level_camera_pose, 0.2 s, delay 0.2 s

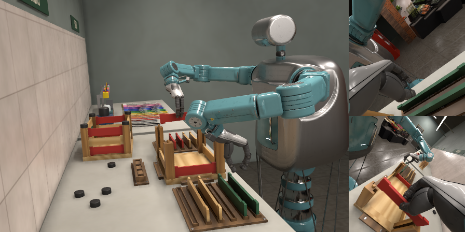R 7 285 1491, 1 100 -6, 17 -6 -98, 3, tips 16 38 124, 22 56 125, 4 56 125. L 184 382 1052, 10 99 5, -95 11 -29, 18, tips 15 -30 125, 21 -63 125, 4 -64 125. Base. Camera 1338, -1 19 98, 100 5 0
R502571623501600494517494402003t500500500i500500500m500500500 L546596513510599505405511471018t500500500i500500500m500500500 B500500500

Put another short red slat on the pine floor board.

R502571623501600494517494402001t501512497i499494498m500496498 L547601507511599502402511483018
